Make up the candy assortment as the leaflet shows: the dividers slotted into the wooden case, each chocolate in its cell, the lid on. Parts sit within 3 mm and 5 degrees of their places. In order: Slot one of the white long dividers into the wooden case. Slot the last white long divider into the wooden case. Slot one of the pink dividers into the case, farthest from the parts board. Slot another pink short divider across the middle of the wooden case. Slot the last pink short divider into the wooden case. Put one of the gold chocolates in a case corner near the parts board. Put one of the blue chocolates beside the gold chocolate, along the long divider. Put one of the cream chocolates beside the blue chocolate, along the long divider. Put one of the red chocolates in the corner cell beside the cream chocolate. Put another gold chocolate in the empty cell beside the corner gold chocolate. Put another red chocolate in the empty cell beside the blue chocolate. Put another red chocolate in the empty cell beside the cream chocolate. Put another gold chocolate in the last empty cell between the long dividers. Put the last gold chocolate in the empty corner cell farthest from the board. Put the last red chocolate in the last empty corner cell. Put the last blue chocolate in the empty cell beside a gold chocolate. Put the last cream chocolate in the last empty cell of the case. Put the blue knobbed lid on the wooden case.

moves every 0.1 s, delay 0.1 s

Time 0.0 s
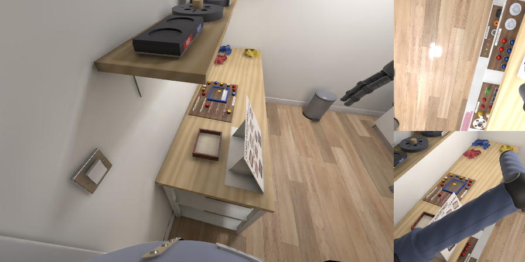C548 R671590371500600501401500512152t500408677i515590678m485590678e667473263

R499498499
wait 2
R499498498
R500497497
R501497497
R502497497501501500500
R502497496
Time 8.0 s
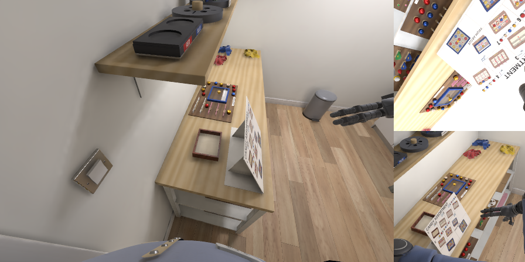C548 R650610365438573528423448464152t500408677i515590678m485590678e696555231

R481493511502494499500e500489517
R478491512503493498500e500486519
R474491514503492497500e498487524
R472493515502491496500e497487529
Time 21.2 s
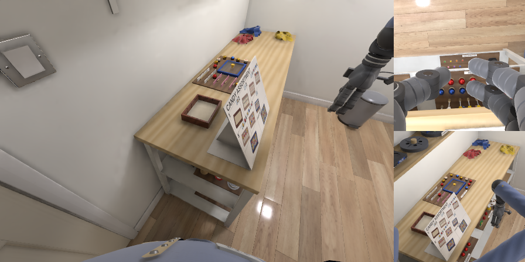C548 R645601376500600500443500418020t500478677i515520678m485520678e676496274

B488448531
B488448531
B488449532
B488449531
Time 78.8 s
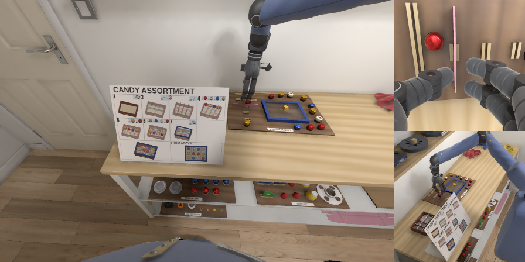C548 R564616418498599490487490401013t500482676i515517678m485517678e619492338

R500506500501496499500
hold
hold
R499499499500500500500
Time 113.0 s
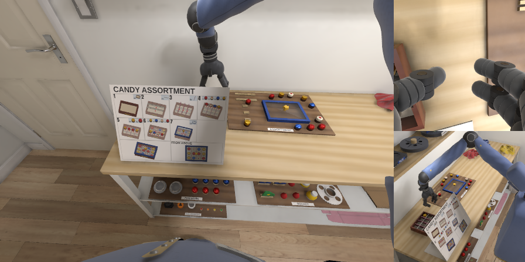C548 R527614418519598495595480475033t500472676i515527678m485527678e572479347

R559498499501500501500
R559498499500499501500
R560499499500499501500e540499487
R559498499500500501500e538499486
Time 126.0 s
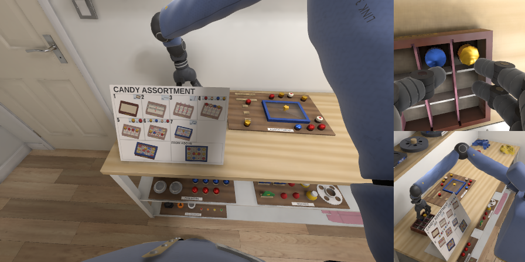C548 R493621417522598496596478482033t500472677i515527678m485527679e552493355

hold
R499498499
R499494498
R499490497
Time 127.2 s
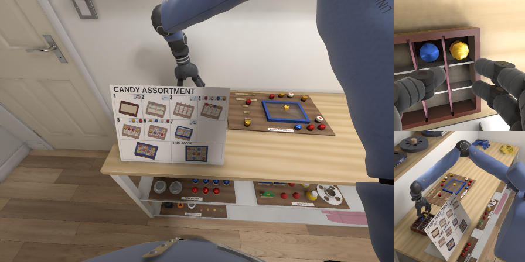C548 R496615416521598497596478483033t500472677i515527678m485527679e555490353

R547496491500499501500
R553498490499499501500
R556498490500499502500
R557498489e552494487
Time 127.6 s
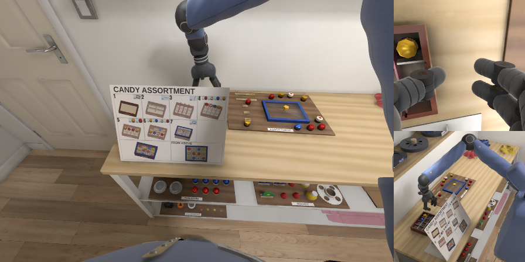C548 R517614413520598498597480484033t500472677i515527678m485527679e574486350

R557499489500499501500e548494485
R555499489
R556498490500499501500
R555498490500498501500
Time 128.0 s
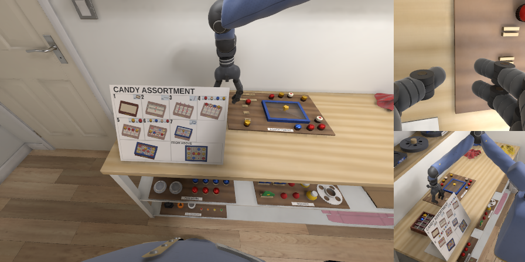C548 R542614408517598499597483485033t500472677i515527678m485527679e597482343

R556499489500498501500
R556498489499499501500e543500478
R556498489499499501500e541499476
R555498489500499501500e540501475
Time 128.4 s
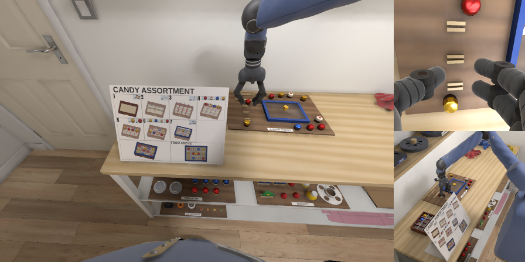C548 R567614404515599499598485488033t500472677i515527678m485527679e618482333

R557498490e540504474
R557498490500499501500e538505474
R556499489500498501500e536505473
R555498489
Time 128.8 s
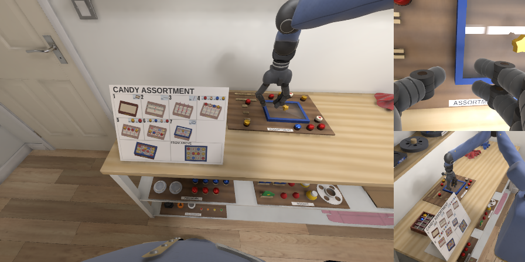C548 R592614399512599499599488490033t500472677i515527678m485527679e636482320

R555498489500499500500
R556498490500499501500
R556499489500499501500e529508473
R555499489500499501500e527510474
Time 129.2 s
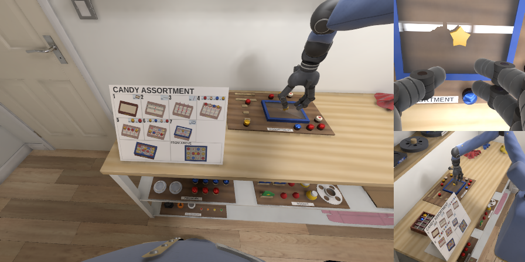C548 R617614395510599500599490491033t500472677i515527678m485527679e651485307

R554497490500499500500e535527474
R553499490500499500500e539538475
R547503491500499500500e528529480
R538506493500499500500e517517485
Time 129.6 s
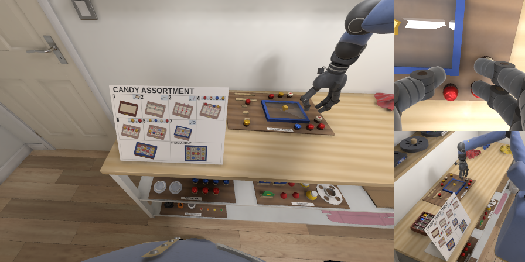C548 R640615391508600500599492493033t500472677i515527678m485527679e666494294

R524509495500499500500e509511493
R514510497
R506509498
R502506498
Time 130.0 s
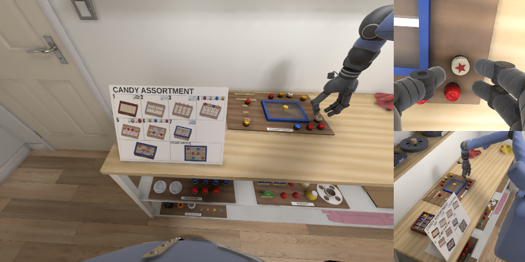C548 R651619389508600500600492494033t500472677i515527678m485527679e671499289

R499502499
hold
hold
hold
hold
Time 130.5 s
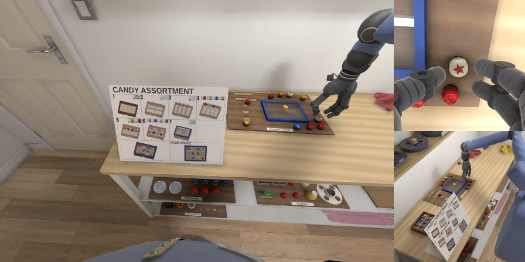C548 R651621389508600500600492494033t500472677i515527678m485527679e671500289

hold
R498497500
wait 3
R499504499
R499509499
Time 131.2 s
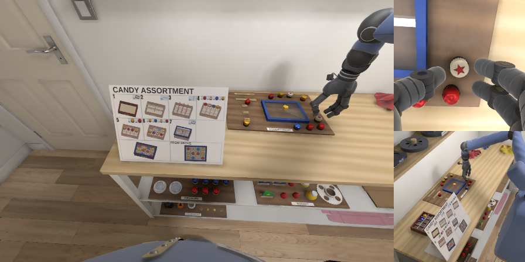C548 R651620389508600500600492494033t500472677i515527678m485527679e671500289

R499512499e505516503
R498513499e508522502
R499511499e506518502
R499507499
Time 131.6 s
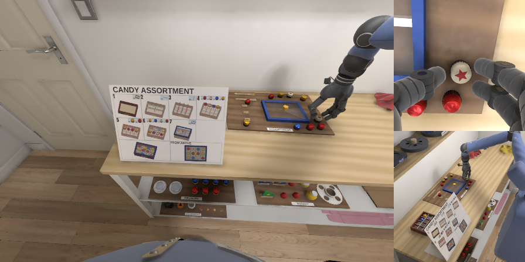C548 R650626389508600500600492494033t500472677i515527678m485527679e673505290

R499502499
R499500499
hold
R499499499
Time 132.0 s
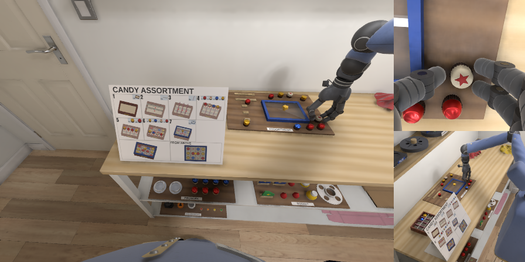C548 R650628389508600500600492494033t500472677i515527678m485527679e674507291

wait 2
Rt500504500i500495500m500495500
Rt500505500i500494500m500494500
Rt500505500i500494500m500494500
Rt500505500i500494500m500494500
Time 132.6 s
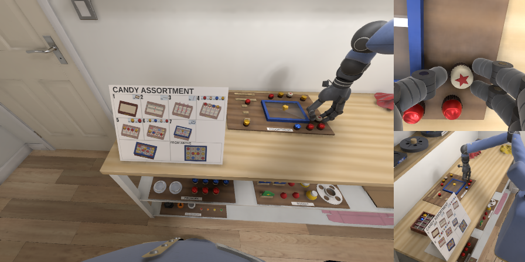C548 R650628389508600500600492494027t500475677i515524678m485524679e674507291

Rt500505500i500494500m500494500
Rt500501500i500494500m500494500
Rt500503499i500498499m500497499
Rt500506497i500496497m500495497
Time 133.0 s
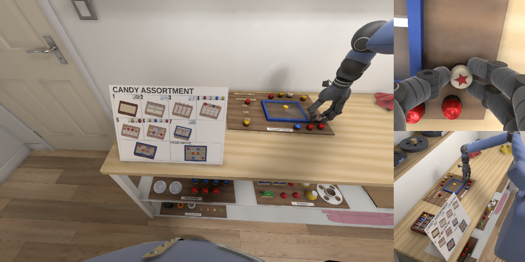C548 R650628389508600500600492494019t500478677i515519679m485519679e674507291

Rt500510496i500494497m500494497
hold
R499497499t500509497m500493498
R499489499
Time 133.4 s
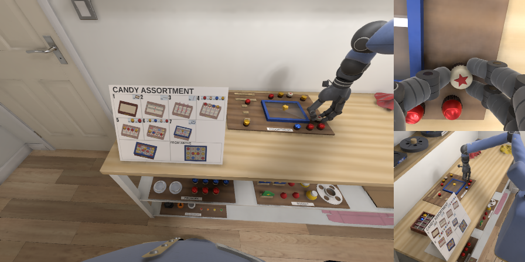C548 R650628389508600500600492494017t500479676i515518678m485519678e673507291

R498480499
R493471501
R485466503500501500500
R468471505500503500500e487485512
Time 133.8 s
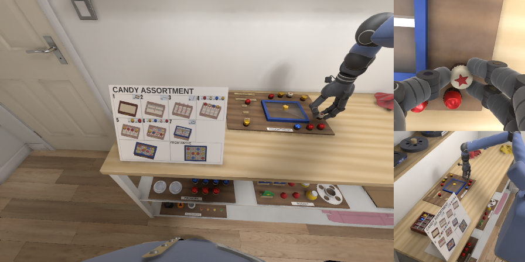C548 R649621389508600500600492494017t500479676i515518678m485519678e673505289

R452480508500503500500e482486521
R443489510500503500500e479490528
R442496510499503500500e477494531
R442499510500503500500e476496531
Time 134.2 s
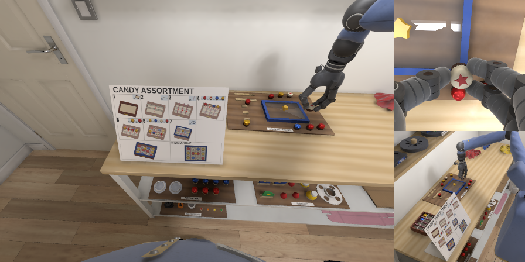C548 R631613393508600500599492490017t500479676i515518678m485519678e666498297

R443499510500503500500e476498531
R442498510500503501500e474498531
R441498510500503501500e473498531
R442499509500503501500e471499531
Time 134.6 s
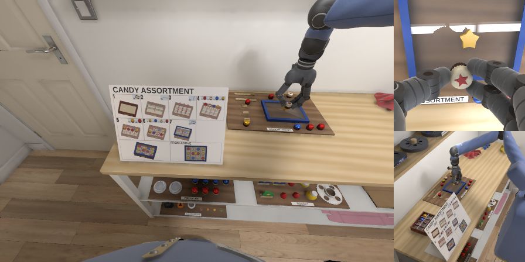C548 R606612398508600499599491486017t500479676i515518678m485519678e654495311

R442498510500503501500e470499530
R442499510500503500500e468501530
R442498510501503500500e465501530
R442499510500503501500e465502528
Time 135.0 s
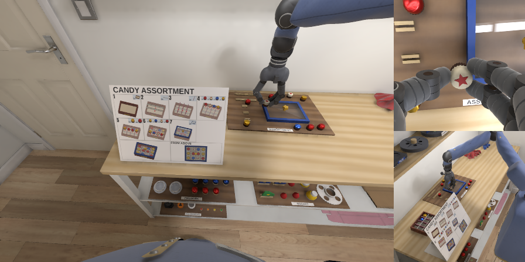C548 R581613402508600499598492481017t500479676i515518678m485519678e640494324

R441498510500503501500e461499528
R442498510500503500500e454489524
R442498510501503500500e452489522
R442498510501503501500e456498522
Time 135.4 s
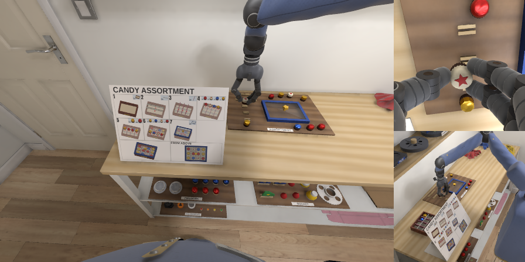C548 R556613407508600498597492476017t500479676i515518678m485519678e622491336

R442499509500503501500
R442499510500503501500
R443499510501503500500
R442498510501503500500
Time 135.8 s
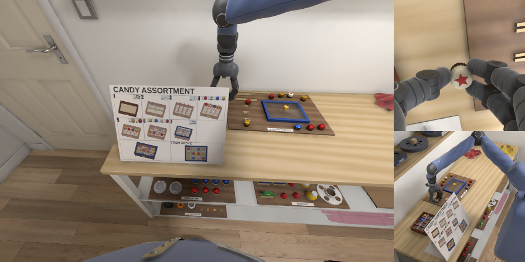C548 R531613412508600497596492472017t500479676i515518678m485519678e602491346

R441498509500503500500
R442499509500503501500e449507515
R442499510501503501500e443496508
R443499510501503500500e441497506
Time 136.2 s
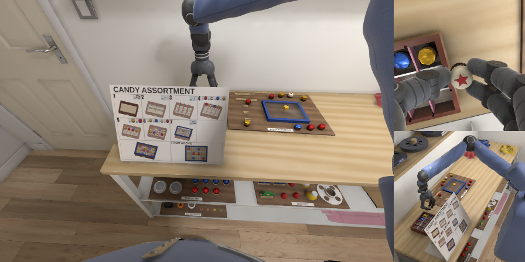C548 R506612417508600497594492467017t500479676i515518678m485519678e580493353

R443499509501502500500e444506507
R451503508501502501500
R461505507501502501500
R474509504500502500500
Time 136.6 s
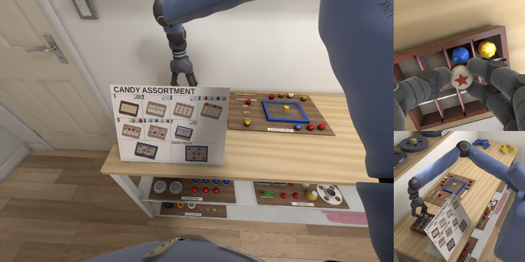C548 R483613421507600497593492464017t500479676i515518678m485519678e557494355

R484511501
R493510500
R498505500
R499501499501500501500
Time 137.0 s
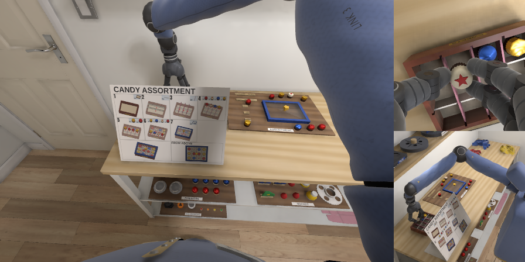C548 R475618423508600496592492462017t500479676i515518678m485519678e549498357

R499499499
hold
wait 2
R500499499
R501500499
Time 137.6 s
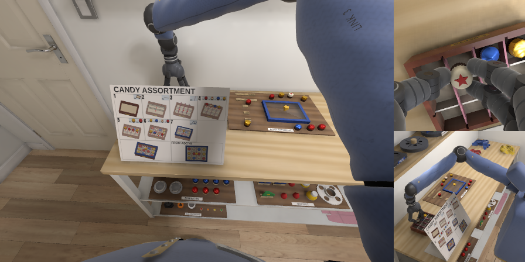C548 R475618423507600497592493462017t500479676i515518678m485519678e550499357

hold
hold
hold
R499502499500498499500
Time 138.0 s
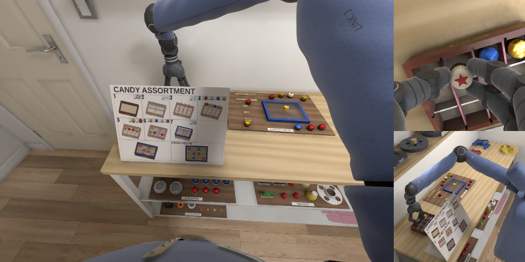C548 R475619423507600497592493462017t500479676i515518678m485519678e550499357

R499505499500496499500
R499507499
R500506499501499500500
R500504499
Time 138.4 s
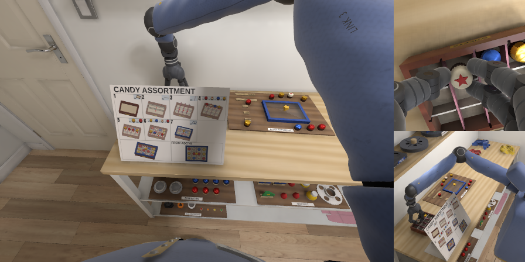C548 R475621423508600497594492465017t500479676i515518678m485519678e549500358

R499501499
R499500499
hold
Rm500492497
hold
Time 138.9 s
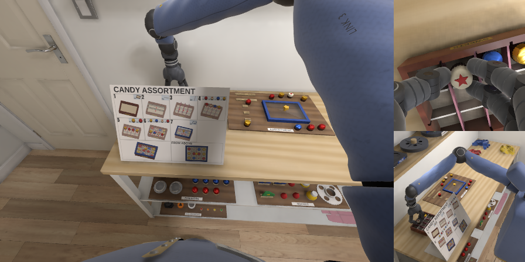C548 R475623423508600498594492466017t500479676i515518678m485519678e549500358

Rt500507498i500496499m500494498
Rt500502499i500499499m500498499
Rt500499500i500501500m500501500
Rt500498500i500502500m500502500
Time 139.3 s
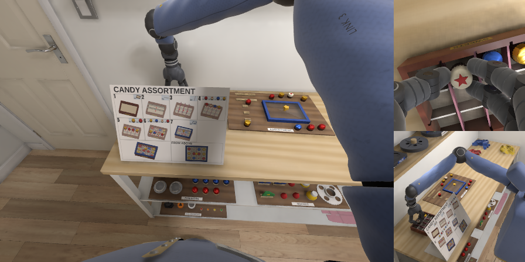C548 R475623423508600498594492466018t500478676i515519678m485519678e549500358

Rt500498500i500502500m500502500
hold
hold
Rt500501500i500501500m500501500
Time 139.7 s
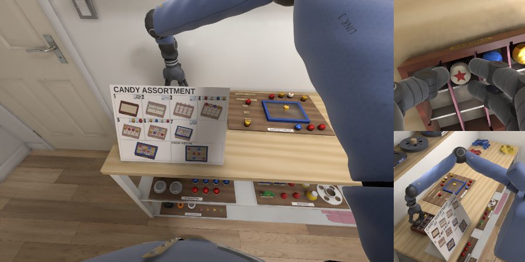C548 R475623423508600498594492466023t500476677i515521678m485521678e549500358

Rt500501500i500501500
Ri500501500
Ri500501500
R499498499t500496500i500504500m500504500
R500490499t500495500i500505500m500505500
R503483499
R516481499
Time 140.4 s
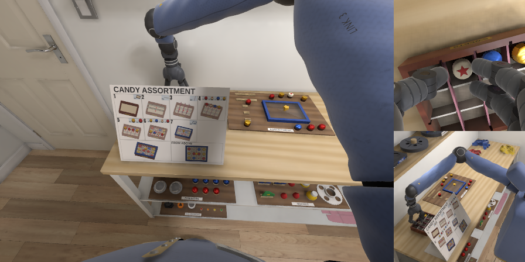C548 R475621423508600498594492466029t500474677i515525678m485525678e549500357

R531484500
R546491502
R555497501499500500500
R559499501e542495495
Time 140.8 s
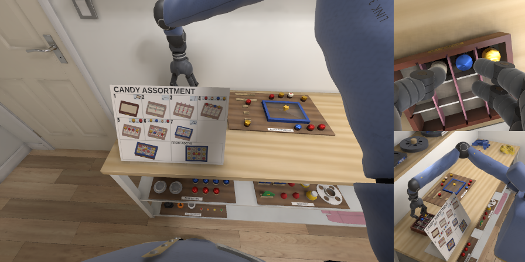C548 R488615423508600499594492466033t500472677i515527678m485527678e561495356

R558498501
R557498501
R557499501
R558499501
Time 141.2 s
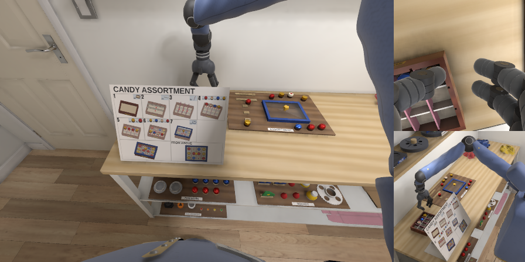C548 R513615424507600498594493466033t500472677i515527678m485527678e580491352

R557498501
R557498501e533497489
R557499501500501499500
R557498501
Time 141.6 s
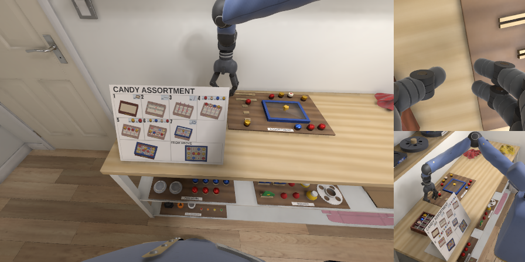C548 R539615425507600498594493466033t500472677i515527678m485527678e598490347

R556499501
R550501501
R539503501
R526506500
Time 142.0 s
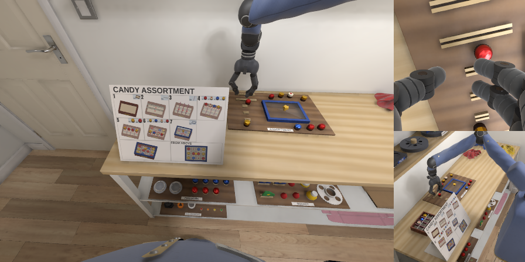C548 R563616425507600498593493465033t500472677i515527678m485527678e612490341

R515509499e509513502
R506508499e507516505
R502505499e505516506
R500502499
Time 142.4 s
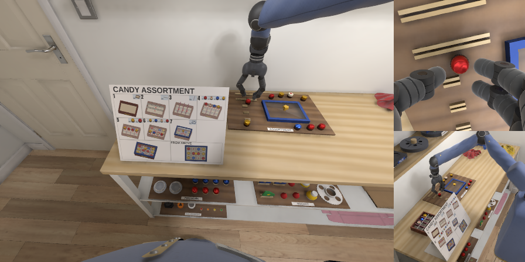C548 R571619425508600497593492465033t500472677i515527678m485527678e618494340

hold
hold
hold
hold
